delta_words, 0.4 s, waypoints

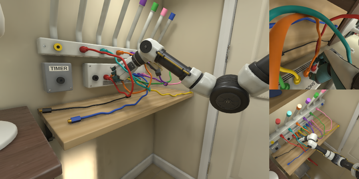R -85 71 653, -54 28 80, -57 57 -59, 16, tips 15 25 124, 15 68 125, 6 44 74, -10 40 66, -22 39 59. Base. Camera 979, 1 20 98, 100 -3 0

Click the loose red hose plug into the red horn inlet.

R down 5 away 6 tipaway 0 close 1t500499500i501500499m500500500r500500500l500500500 B500500500
